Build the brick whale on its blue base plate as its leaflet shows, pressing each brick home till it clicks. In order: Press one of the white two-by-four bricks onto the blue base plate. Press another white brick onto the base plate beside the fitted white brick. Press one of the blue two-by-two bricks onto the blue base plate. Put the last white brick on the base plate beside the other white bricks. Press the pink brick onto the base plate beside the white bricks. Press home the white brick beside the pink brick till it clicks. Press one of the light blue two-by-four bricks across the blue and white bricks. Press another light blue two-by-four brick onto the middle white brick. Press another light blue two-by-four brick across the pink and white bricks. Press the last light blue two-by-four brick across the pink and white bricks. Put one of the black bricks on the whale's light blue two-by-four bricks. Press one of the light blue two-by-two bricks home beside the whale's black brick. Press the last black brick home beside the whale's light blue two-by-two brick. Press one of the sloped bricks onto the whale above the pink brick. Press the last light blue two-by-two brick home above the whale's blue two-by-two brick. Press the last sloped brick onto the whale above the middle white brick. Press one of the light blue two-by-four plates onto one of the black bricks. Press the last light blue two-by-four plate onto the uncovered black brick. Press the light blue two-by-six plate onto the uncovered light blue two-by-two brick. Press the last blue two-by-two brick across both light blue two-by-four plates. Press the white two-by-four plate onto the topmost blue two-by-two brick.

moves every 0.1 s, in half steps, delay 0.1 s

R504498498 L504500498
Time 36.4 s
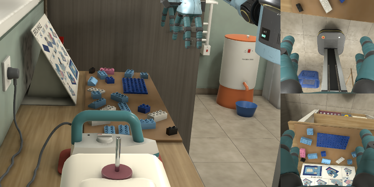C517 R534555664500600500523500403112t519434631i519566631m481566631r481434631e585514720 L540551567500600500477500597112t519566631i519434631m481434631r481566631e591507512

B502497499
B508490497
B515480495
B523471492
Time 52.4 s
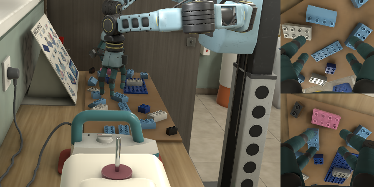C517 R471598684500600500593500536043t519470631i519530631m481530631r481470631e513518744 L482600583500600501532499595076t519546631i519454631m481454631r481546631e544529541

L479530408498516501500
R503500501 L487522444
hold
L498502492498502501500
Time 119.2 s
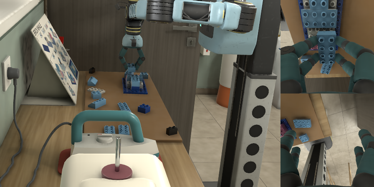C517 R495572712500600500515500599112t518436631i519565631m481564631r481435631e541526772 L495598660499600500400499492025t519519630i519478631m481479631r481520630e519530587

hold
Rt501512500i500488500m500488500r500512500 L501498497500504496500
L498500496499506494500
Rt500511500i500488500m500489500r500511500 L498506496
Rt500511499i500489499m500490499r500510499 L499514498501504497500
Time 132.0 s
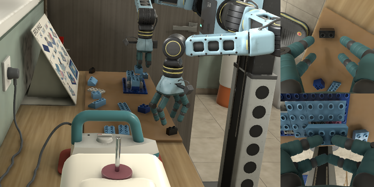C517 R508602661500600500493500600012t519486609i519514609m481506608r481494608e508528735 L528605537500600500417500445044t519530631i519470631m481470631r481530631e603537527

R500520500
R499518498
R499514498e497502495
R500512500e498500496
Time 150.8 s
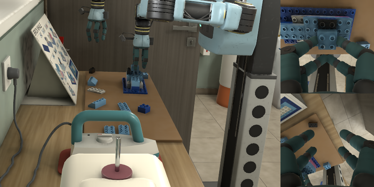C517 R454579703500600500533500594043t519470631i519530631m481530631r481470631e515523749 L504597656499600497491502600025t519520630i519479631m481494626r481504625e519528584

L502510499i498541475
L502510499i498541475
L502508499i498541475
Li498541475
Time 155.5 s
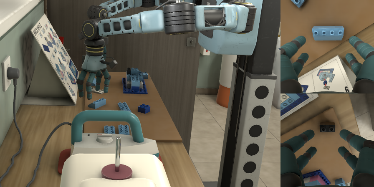C517 R455605688500600500533500594044t519470631i519530631m481530631r481470631e510532740 L465605586500600500449500414076t519546631i519454631m481454631r481545631e532532553

hold
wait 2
L504498503
hold
hold
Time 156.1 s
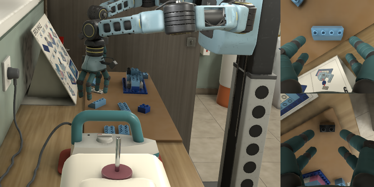C517 R455605688500600500533500594044t519470631i519530631m481530631r481470631e510532740 L465605587499600500450500413076t519546631i519454631m481454631r481545631e532532553

hold
R504508500500498500500
R504518500
R504528500
R503532501
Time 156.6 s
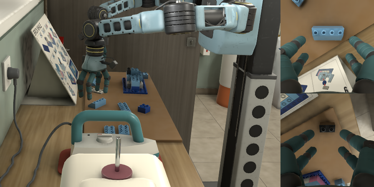C517 R456606688500600500532500595044t519470631i519530631m481530631r481470631e510533740 L465605587499600500450500413076t519546631i519454631m481454631r481545631e532532553

R503530501
R503522501
R503512501
hold
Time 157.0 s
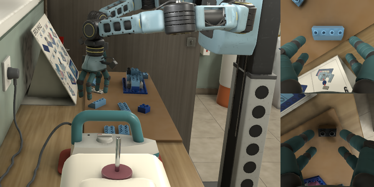C517 R456611688500600500532500595044t519470631i519530631m481530631r481470631e509535739 L465605587499600500450500413076t519546631i519454631m481454631r481545631e532532553

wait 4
R501498502
hold
hold
hold
R503500501t500506500i500494500m500494500r500506500
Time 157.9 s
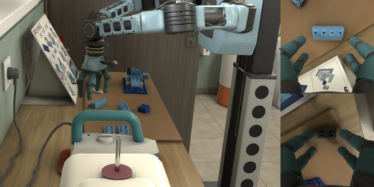C517 R456612689500600500532500595044t519470631i519530631m481530631r481470631e509535739 L465605587499600500450500413076t519546631i519454631m481454631r481545631e532532553

Rt500512500i500488500m500488500r500512500
Rt500512500
R503498501t500511500i500489500m500489500r500511500
Rt500506498i500490497m500491497r500509497
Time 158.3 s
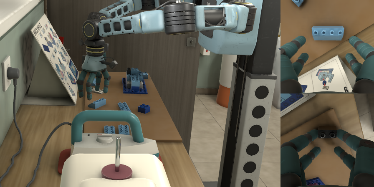C517 R456612689500600500532500595028t519479632i519523631m481520631r481480631e509535739 L465605587499600500450500413076t519546631i519454631m481454631r481545631e532532553

Rt500516493i500474489m500479490r500521490
Rt500525486i500461477m500469480r500531480
Rm500473483r500526483
Rt500528487i500459475m500478486r500522486
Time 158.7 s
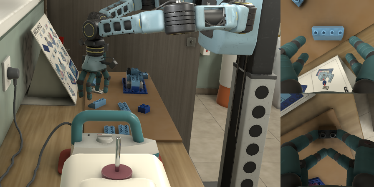C517 R456612689500600500532500595025t519480630i519521631m481505625r481495625e509535740 L465605587499600500450500413076t519546631i519454631m481454631r481545631e532532553

Rt500527488
hold
hold
R504494498
R511478495500498500500
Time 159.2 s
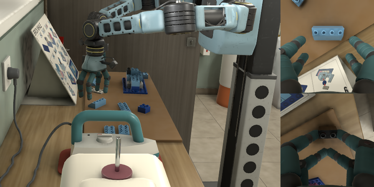C517 R456612689500600500532500595024t519481630i519521631m481505625r481495625e509535740 L465605587499600500450500413076t519546631i519454631m481454631r481545631e532532553

R523456487500494500500
R553440471500488500500e505468511
R582430453500482500500e510458517 L503498501
R605430442500478500500
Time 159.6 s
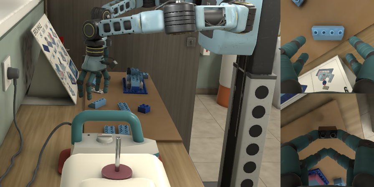C517 R460605686499600500528500596024t519481630i519521631m481505625r481495625e510532741 L465605587500600500450500413076t519546631i519454631m481454631r481545631e532532553

R615432435499478498500
R621438432501476497500
R622442431501476497500
R626450430501476497500
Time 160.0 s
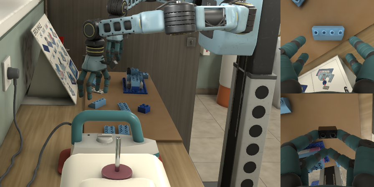C517 R476595676499600500517500598024t519481630i519521631m481505625r481495625e512526743 L465605587500600500450500413076t519546631i519454631m481454631r481545631e532533553

R627456427499476498500
R629472426499476498500
R624490430499476498500e481482445
R600518444501478497500e480496448
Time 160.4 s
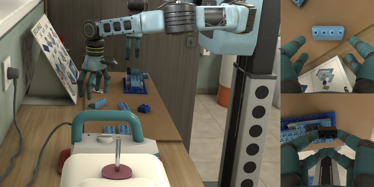C517 R499588663498600500502500600024t519481630i519521631m481505625r481495625e510522739 L465605587500600500450500413076t519546631i519454631m481454631r481545631e532533553

R571540462501482497500
R541538479
hold
hold
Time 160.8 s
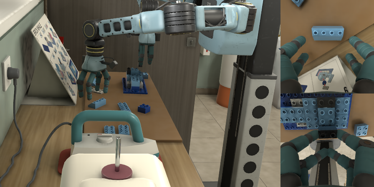C517 R510593656499600501493499600024t519481630i519521631m481505625r481495625e507522731 L465605587500600500450500413076t519546631i519454631m481454631r481545631e532533553

R504500500497500499500
R503500501
hold
hold
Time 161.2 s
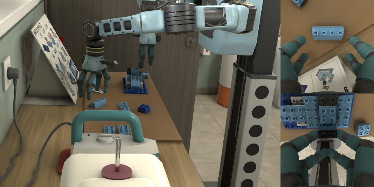C517 R510593656500600500492500600024t519481630i519521631m481505625r481495625e507523731 L465605587499600500450500413076t519546631i519454631m481454631r481545631e532533553

hold
R503506501505500502500
R503514501511500504500t500526489i500458474m500478486r500522486
R503522501
R503524501
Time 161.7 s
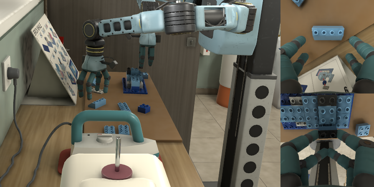C517 R510594656499600502493498600024t519480630i519521631m481505625r481495625e507523729 L465605587499600500450500413076t519546631i519454631m481454631r481545631e532533553

R500522500
R500518500
R500514500
R501510502
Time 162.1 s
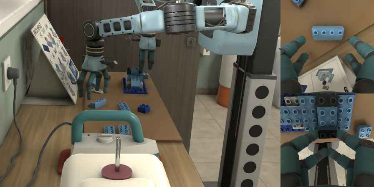C517 R510598656498600505493495600025t519480630i519521631m481505626r481495626e506524727 L465605587499600500450500413076t519546631i519454631m481454631r481545631e532533553

R501510502
R501508502
hold
hold
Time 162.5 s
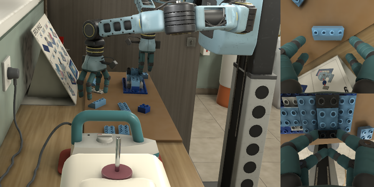C517 R510600656498600505493495600025t519480630i519521631m481505626r481495626e506525727 L465605587499600500450500413076t519546631i519454631m481454631r481545631e532533553

hold
R503508501 L502508499
R503514501 L503520496
R503518501 L503530496
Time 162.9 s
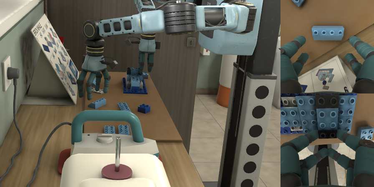C517 R510600656498600505493495600024t519480630i519521631m481505626r481495626e506525727 L465605587499600500450500413076t519546631i519454631m481454631r481545631e532533553

R500518500 L503536496
L502532499
R501514502t500527487i500459475 L500524500
R501508502 L500514500
